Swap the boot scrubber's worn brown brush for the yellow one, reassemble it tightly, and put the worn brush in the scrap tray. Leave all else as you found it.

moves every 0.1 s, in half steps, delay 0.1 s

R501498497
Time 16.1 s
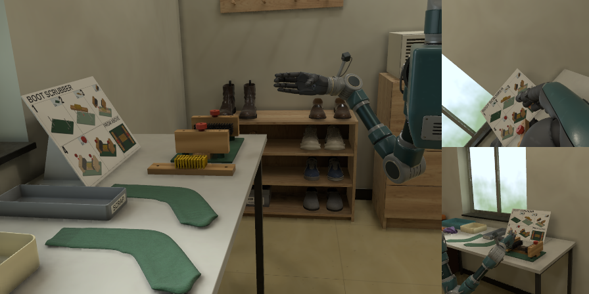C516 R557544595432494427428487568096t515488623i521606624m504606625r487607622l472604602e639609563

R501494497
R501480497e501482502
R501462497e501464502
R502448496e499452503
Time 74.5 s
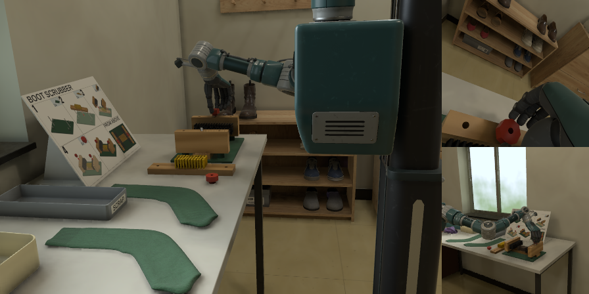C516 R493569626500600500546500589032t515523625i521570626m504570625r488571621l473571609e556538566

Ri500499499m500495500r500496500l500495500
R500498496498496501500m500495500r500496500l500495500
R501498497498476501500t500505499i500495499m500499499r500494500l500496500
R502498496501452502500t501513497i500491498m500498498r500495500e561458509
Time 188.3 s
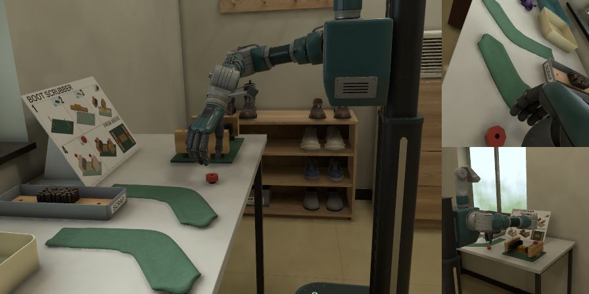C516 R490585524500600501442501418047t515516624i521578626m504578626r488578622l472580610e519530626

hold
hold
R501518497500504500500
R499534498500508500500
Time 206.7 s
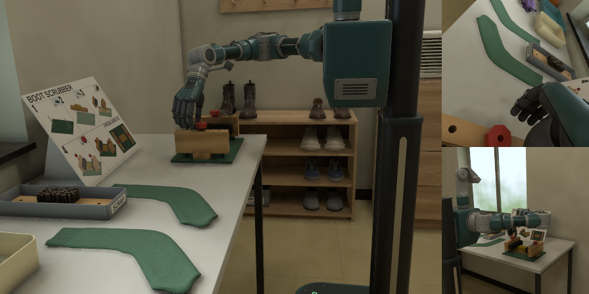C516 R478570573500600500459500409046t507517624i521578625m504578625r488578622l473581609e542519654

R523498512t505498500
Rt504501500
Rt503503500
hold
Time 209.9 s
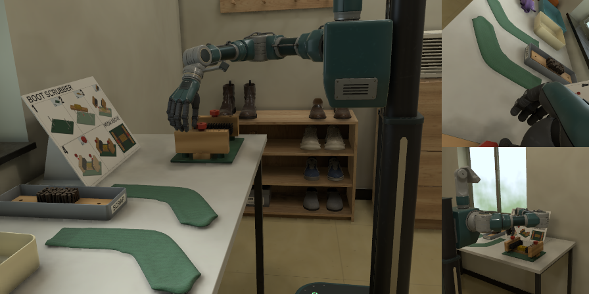C516 R474570568500600500459500409036t516527623i521578625m504578625r488578622l473581609e537519650

R534502522t496488501
R538502517t500489501e529494522
R538500517t504491501
R523498512t505497501
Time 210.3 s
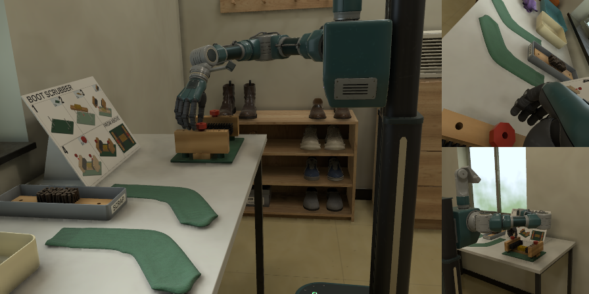C516 R480571574500600500459500409048t510514624i521578625m504578625r488578622l473581609e543519655

Rt504502500
hold
hold
hold
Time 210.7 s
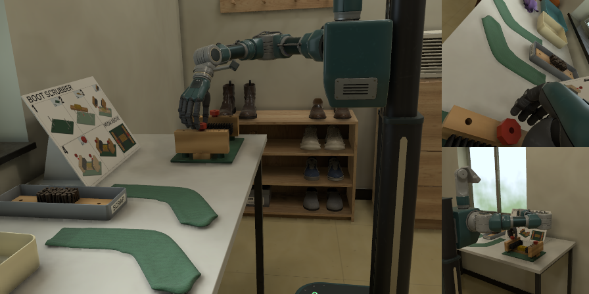C516 R482571575500600500459500409048t514515624i521578625m504578625r488578622l473581609e546519657

Rt501501500
R503498498
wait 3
R502500480
R507500464
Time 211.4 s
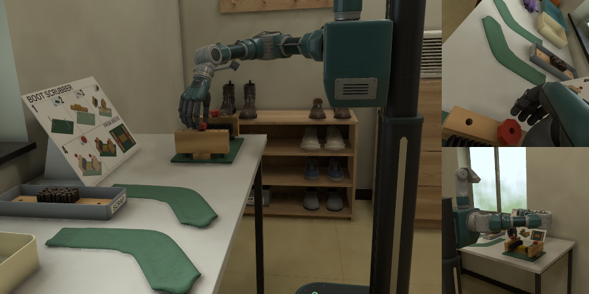C516 R482571575500600500459500409047t515516624i521578625m504578625r488578622l473581609e546519657

R510500455
R511498459
R500498461t501506500
R484498465t500509500
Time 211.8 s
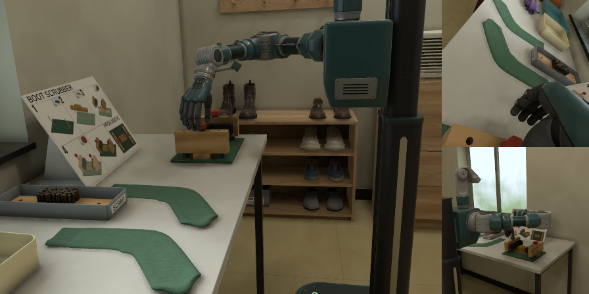C516 R484571568500600500459500409054t515509625i521578625m504578625r488578622l473581609e542518654

R466500474t498510499
R454500485t495511499
R447500508t492507499
R452500528t492502500e494502494
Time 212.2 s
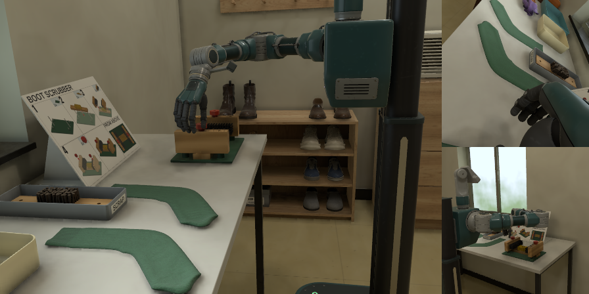C516 R478571562500600500459500409043t520519624i521578625m504578625r488578622l473581609e536519649

R477500544t499497500e510502508
R504498551t501495501e529502525
R533500548e541500534
R548496535e547496537
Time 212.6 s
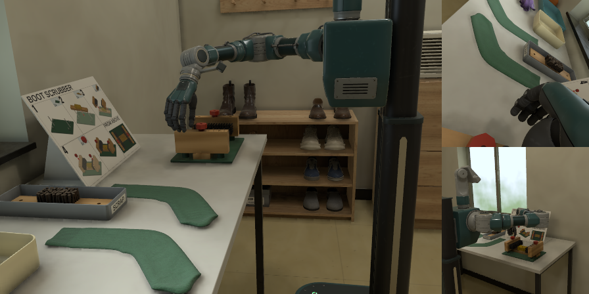C516 R472571571500600500459500409044t514518624i521578625m504578625r488578622l473581609e538520651

R549500513
R538500498
R519500493
R507500496
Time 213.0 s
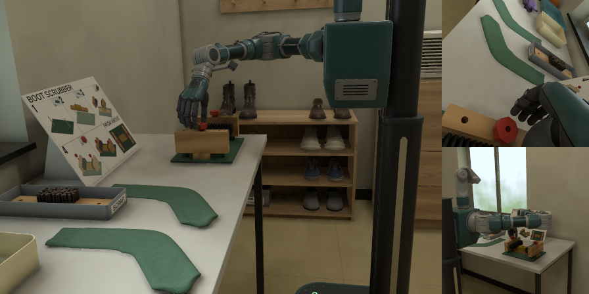C516 R481571575500600500459500409047t515516625i521578625m504578625r488578622l473581609e546519657

hold
hold
R502500496500478500500
R502500496500454500500
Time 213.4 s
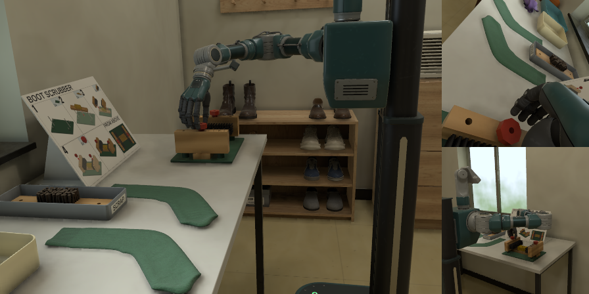C516 R482571575500600500460500408047t515516625i521578625m504578625r488578622l473581609e546519657

R501500497502428499500
R500500500503410501500
R501500497500400500500e438512446
R502500496500402500500t500504500i500498500m500497500r500497500l500496500
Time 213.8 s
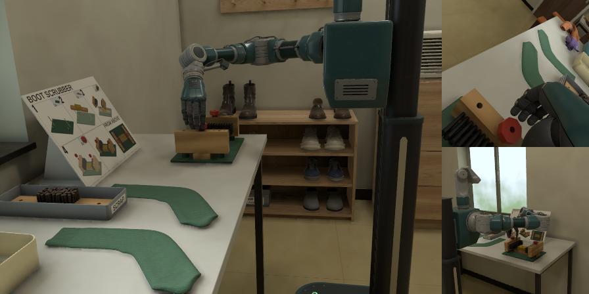C516 R482571575500600501513501401047t515516625i521578625m504578625r488578622l473581609e539523652

R502498496500416500500t500506500i500495500m500495500r500495500l500493500
R503500498500436500500m500495500r500495500
R502500499500464500500t500505500i500495500m500495500r500495500l500494500
Rt500505500i500495500m500495500r500494500l500494500
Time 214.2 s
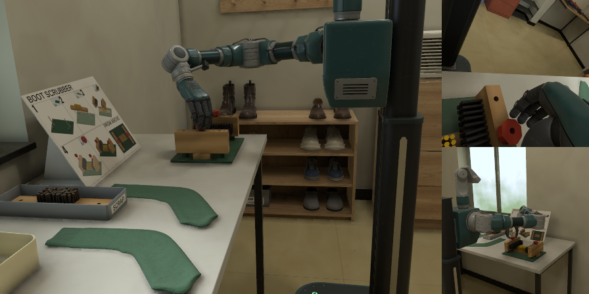C516 R482571575500600499563499422037t515521625i521573625m504573625r488574622l473574609e529524641

Rt500505500m500495500r500494500l500494500
Rt500500499i500496500m500495500r500494500l500495500
Ri501500500m500494500r500494500l500496500
R501498497501504502500t501509498i500497499m500498499
